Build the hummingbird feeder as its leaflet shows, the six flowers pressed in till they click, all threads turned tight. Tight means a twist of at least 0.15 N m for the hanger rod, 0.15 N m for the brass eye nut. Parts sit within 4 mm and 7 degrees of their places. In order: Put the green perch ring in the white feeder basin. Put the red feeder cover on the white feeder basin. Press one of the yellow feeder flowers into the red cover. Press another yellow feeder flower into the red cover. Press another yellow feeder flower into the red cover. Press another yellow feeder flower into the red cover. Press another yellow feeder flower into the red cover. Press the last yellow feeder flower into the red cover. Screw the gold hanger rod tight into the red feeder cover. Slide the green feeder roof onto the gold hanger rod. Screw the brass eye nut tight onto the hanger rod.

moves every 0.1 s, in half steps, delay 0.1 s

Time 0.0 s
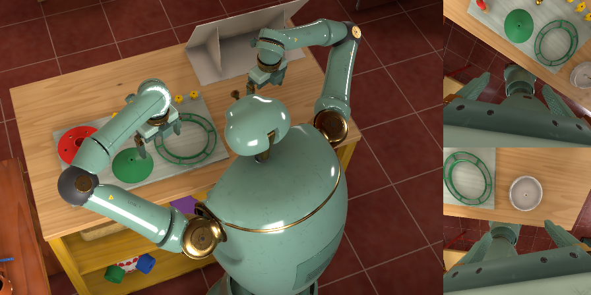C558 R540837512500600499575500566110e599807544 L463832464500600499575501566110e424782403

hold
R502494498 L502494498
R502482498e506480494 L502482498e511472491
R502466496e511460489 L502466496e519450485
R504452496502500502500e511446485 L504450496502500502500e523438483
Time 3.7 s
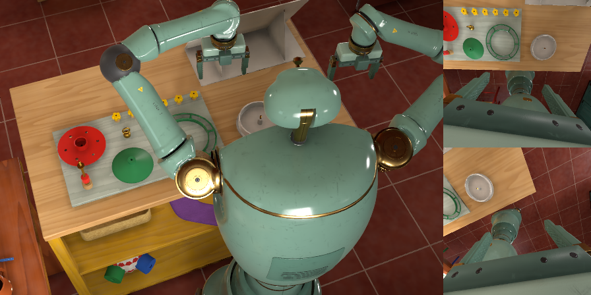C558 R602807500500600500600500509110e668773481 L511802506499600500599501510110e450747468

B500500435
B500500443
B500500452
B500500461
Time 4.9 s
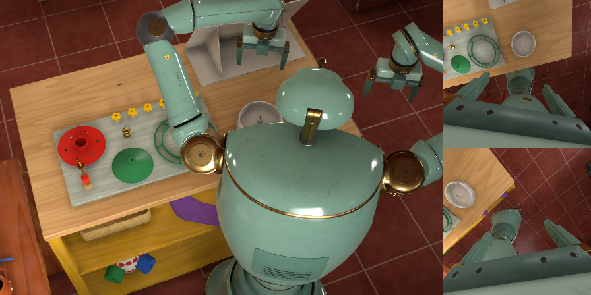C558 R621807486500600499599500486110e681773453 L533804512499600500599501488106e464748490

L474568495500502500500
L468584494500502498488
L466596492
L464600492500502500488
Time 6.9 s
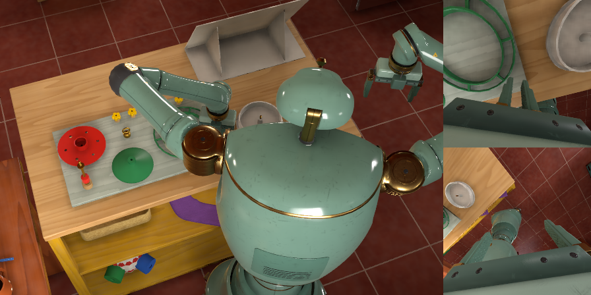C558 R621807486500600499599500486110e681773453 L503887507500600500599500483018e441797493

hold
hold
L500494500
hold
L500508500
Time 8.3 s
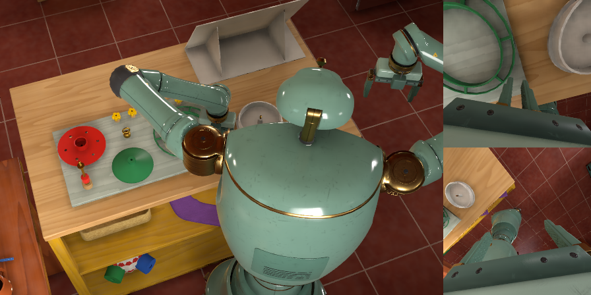C558 R621807486500600499599500486110e681773453 L503889507500600500599500483018e441799492

L493470518500498502500
L488480539
L489500545
L492520532
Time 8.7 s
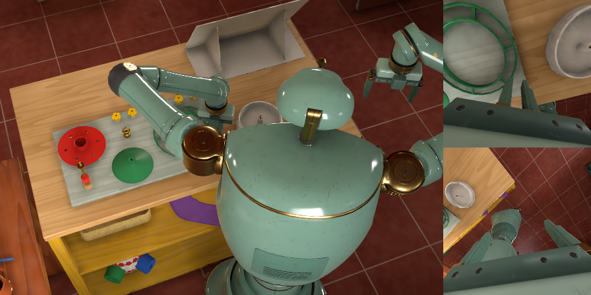C558 R621807486500600500599500486110e681773453 L502886514500600500599500484018e441797492

L497524514
hold
hold
hold
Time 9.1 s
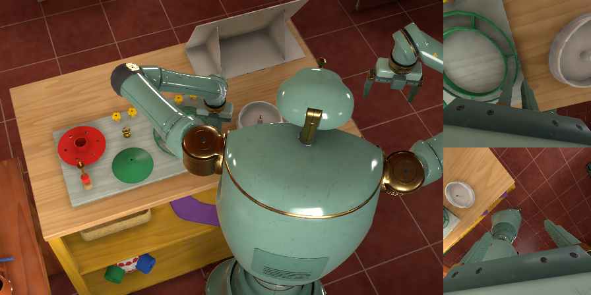C558 R621807486500600499599500486110e681773453 L501889515500600500599500484018e442798493

hold
L498518498
L496536496
L498542498
L500534498
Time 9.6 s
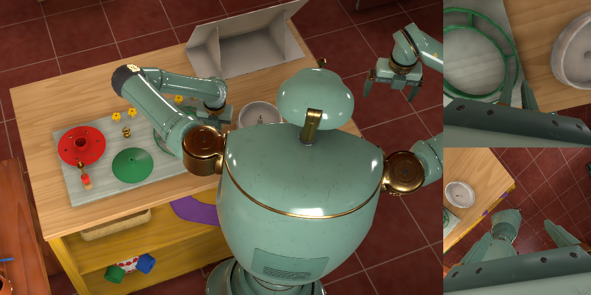C558 R621807486500600499599500486110e681773453 L501894515500600500599500484018e443802494

L500520500
hold
L500500500
L500500498500500498482
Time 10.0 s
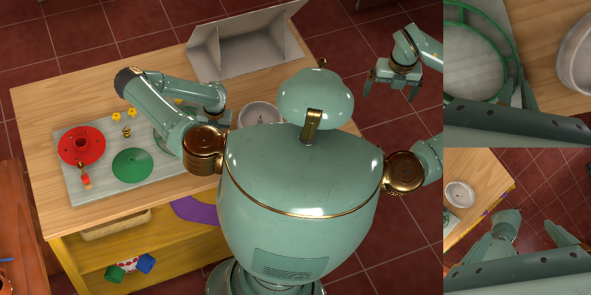C558 R621807486500600499599500486110e681773453 L501897515500600500599500484018e444803494

hold
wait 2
L500498500
hold
hold
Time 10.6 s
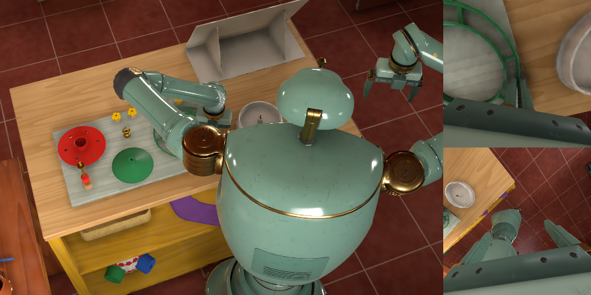C558 R621807486500600499599500486110e681773453 L501897515501600500599499484006e443803494

hold
L500482500
L500460500
L504434500
L514424501500500502500e498454502
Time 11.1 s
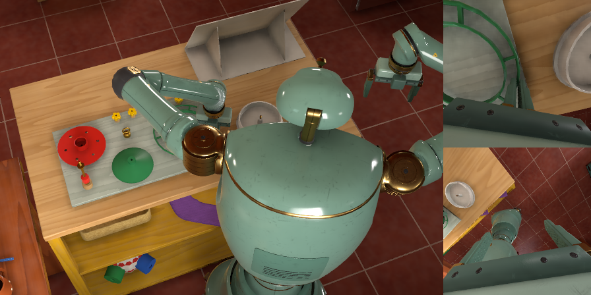C558 R621807486500600499599500486110e681773453 L501892515501600500599499484006e442799493

L548446505e534466530
L582478511e569484554
L601496514
L603498514
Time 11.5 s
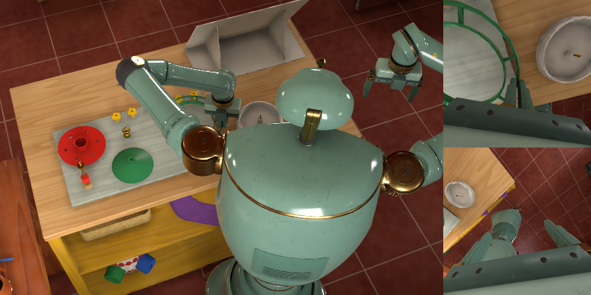C558 R621807486500600499599500486110e681773453 L516883518499600500599501484006e453795501

L601498514
L601498514500502498500
L601500516
L603500516
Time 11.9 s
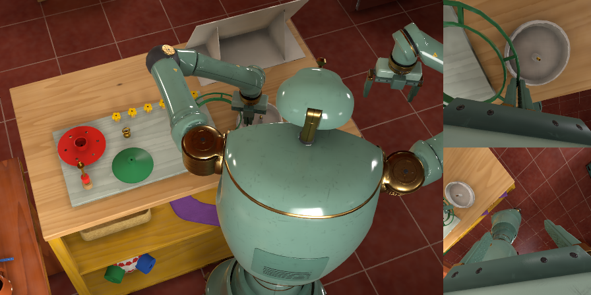C558 R621807486500600499599499486110e681773453 L534883520500600500599500484006e473796510

L603500514
L601498514
L595502515
L587506515
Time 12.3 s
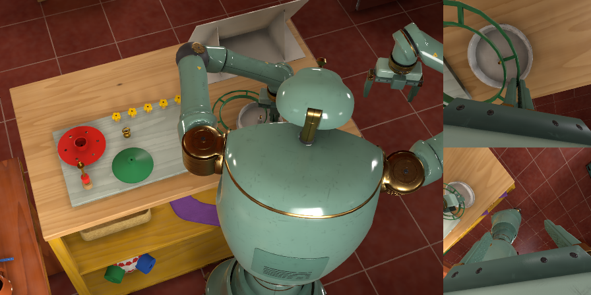C558 R621807486500600499599500486110e681773453 L558883524500600500599500483006e493799513

L564514510
L536522506
L514516503
L502506500500500500500
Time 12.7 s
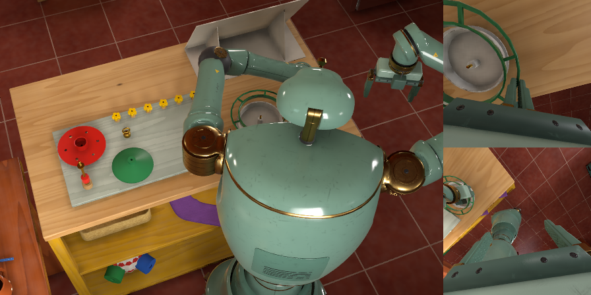C558 R621807486500600499599500486110e681773453 L567886525500600500599500483006e502803512

hold
hold
L492508508500500498500
L485516513
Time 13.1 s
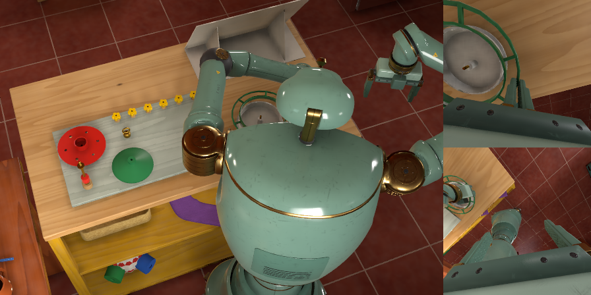C558 R621807486500600499599500486110e681773453 L567887526501600500599499483006e502803512

L485522511502500498500
L492524504502500498500
L496524500
L498522500
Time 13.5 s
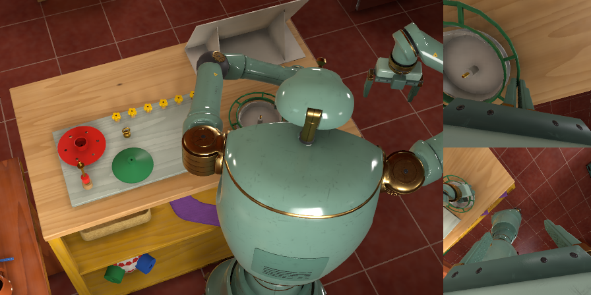C558 R621807486500600499599500486110e681773453 L565892527502600501599498483006e500807512

L498524502
L498526500
L498526500
L500522500
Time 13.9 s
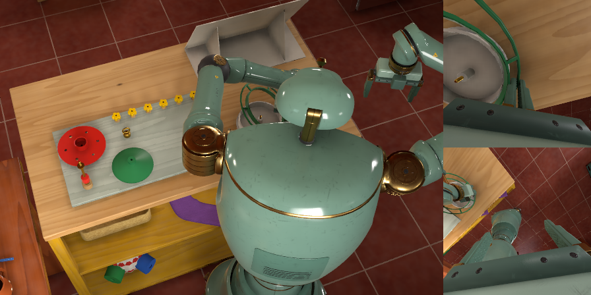C558 R621807486500600499599500486110e681773453 L565897528502600500599498483005e501810511

L500514500
hold
hold
hold
hold
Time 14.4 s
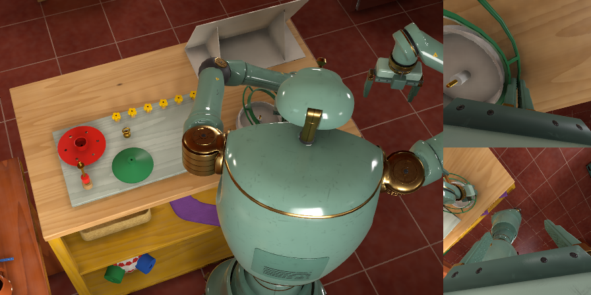C558 R621807486500600499599500486110e681773453 L565899528502600501599498483005e501811511

hold
L500496498
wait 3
L502498496500500500506
L504496492
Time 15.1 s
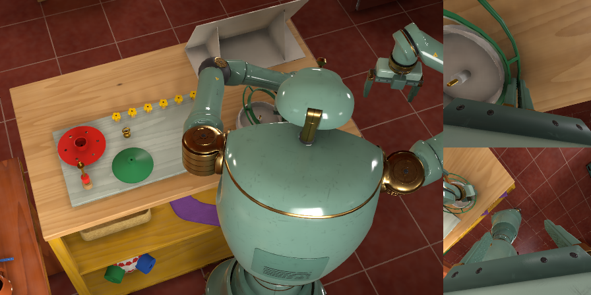C558 R621807486500600499599500486110e681773453 L565899527502600501599498483005e501811511

hold
hold
hold
L500498500500500500508
